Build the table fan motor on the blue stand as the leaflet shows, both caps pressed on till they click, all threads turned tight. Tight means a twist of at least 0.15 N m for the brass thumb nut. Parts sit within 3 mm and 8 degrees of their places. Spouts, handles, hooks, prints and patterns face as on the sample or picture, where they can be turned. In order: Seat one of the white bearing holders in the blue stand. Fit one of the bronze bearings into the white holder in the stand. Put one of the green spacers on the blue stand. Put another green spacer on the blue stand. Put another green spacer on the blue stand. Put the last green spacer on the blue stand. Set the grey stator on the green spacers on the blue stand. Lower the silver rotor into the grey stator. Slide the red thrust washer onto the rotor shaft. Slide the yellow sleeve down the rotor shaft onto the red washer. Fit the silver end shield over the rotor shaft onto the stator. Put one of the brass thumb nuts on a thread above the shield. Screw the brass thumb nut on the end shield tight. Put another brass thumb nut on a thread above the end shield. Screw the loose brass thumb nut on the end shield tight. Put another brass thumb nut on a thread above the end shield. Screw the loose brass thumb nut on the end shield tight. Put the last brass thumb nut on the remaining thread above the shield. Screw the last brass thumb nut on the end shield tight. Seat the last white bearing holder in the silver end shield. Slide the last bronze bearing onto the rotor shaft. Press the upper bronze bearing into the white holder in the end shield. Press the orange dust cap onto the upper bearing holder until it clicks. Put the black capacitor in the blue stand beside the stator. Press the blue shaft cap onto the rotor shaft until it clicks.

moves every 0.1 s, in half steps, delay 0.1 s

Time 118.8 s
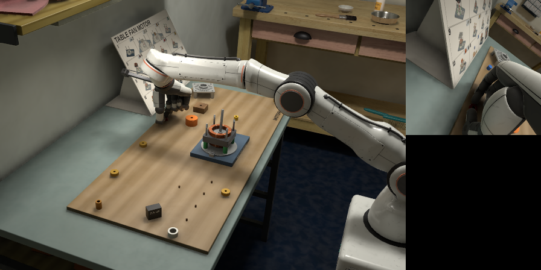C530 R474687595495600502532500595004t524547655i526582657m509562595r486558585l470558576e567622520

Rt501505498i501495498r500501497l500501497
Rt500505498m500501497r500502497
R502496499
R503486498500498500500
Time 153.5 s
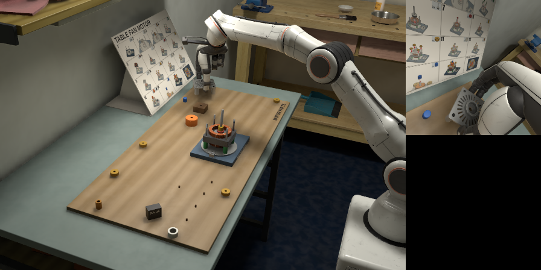C530 R507669644499600502484498599076t521518677i534615678m509615678r486561579l469559572e591605538

R513440409500472500500
R512440404500470500500
R514444403499472498500
R515448402497472499500
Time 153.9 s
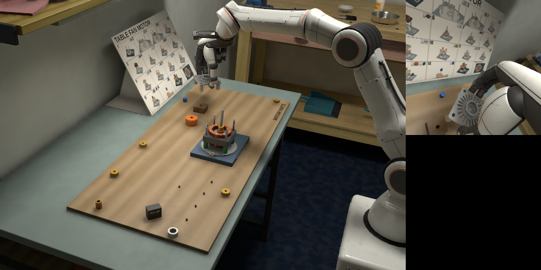C530 R509657625499600503464497593076t521518677i534615678m509615678r486561579l469559572e602588524

R514450403497470499500
R513450402497468499500
R513452399497470499500
R515456398497470499500
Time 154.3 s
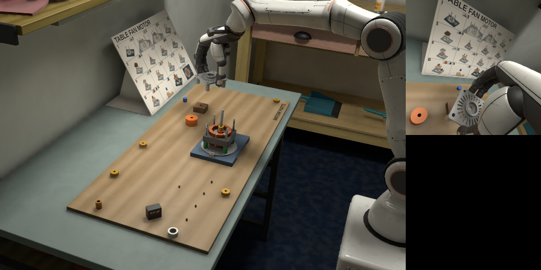C530 R512646604498600503444497583076t521518677i534615678m509615678r486561579l469559572e614577511

R513458399497468499500
R512462397496468498500
R512466394496468498500
R514472393497468499500
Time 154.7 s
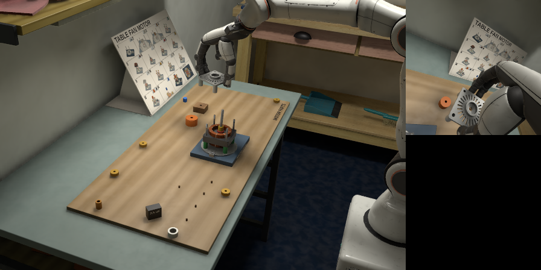C530 R515638582498600503427497568076t521518677i534615678m509615678r486561579l469559572e626572499

R514480393497466499500
R512492407497470499500
R510504423494476499500
R507510447494484499500
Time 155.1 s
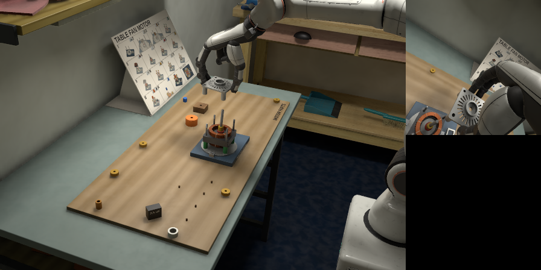C530 R518634558498600503412497547076t522518677i534615678m509615678r486561579l469559572e639570489

R505514465497488499500
R502526472497490499500
R504538473497492499500
R504542481498494501500
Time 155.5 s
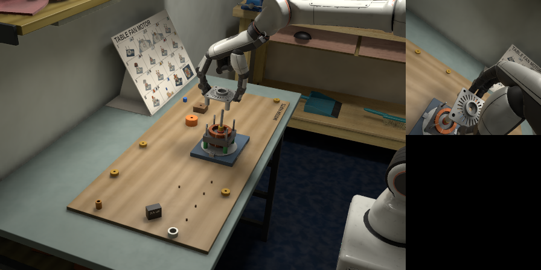C530 R519638550498600502408498540076t522518677i534615678m509615678r486561579l469559572e641570488

R502536489
R501520494
hold
hold
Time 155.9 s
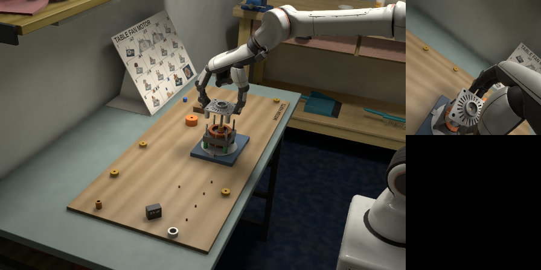C530 R519646547498600501407498537076t522518677i534615678m509615678r486561579l469559572e642570487

hold
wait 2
R502498503
hold
hold
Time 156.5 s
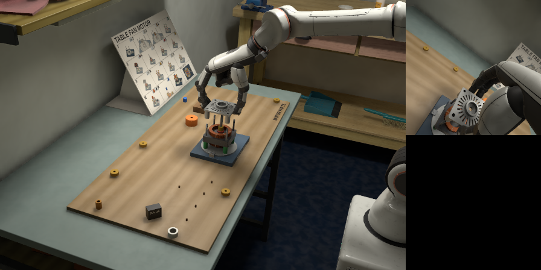C530 R519646547498600501407497537076t522518677i534615678m509615678r486561579l469559572e642570487

hold
R503512501
R501524502499500498500
R501526502
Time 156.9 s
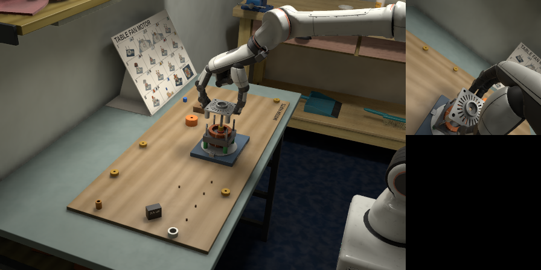C530 R519647548498600501407497537076t522518677i534615678m509615678r486561579l469559572e642570487

R502528499
R502532499
R502524499t501517498i500490499m499490499
R503508501t501512499i500489499m499489499
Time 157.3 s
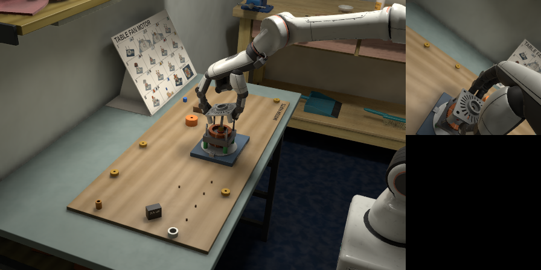C530 R519651548499600500407499537062t522527676i533610678m509610677r486561579l469559572e640570488

Ri500488499
hold
hold
R502510499
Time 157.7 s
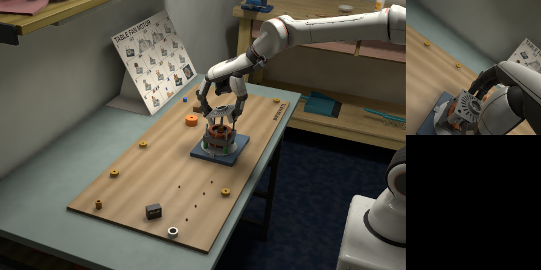C530 R519653548498600500407498537060t522527676i534609678m508609678r486561579l469559572e640570488

R500522500
R502532499
R503536501t500512499i499490499m500490498
R501522502t500510498i499493499m500493499
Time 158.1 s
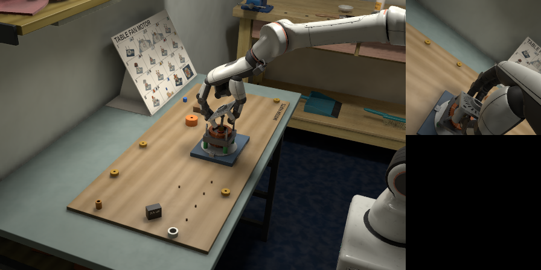C530 R519658548499600500407499537041t523538675i533599677m508600676r486561579l469559572e639570489

R502514499
R502508499t500497501i500504501m501503501r500499502l501499502
R500506500t499478503i501518502m501517502r500498505l501498505
Rt499468503i501525502m501525502r500497511l501497510
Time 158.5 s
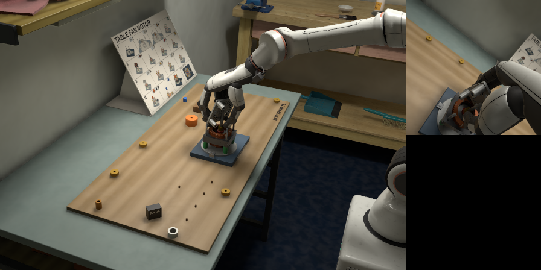C530 R519660548498600500407498537029t523545674i533595676m508595676r486561580l469559572e639570489

Rt499473501i501520500m500521501r500498507l501498507
Rl500499504
Rr500500503l500500503
R503500501t500499500
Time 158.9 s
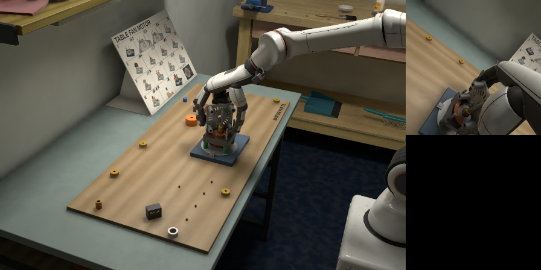C530 R519661548498600500407498537087t521513676i534620678m509621678r486558589l470556581e638570489

Rr500500503
Rr500500502l501500502
Rr500499502
hold
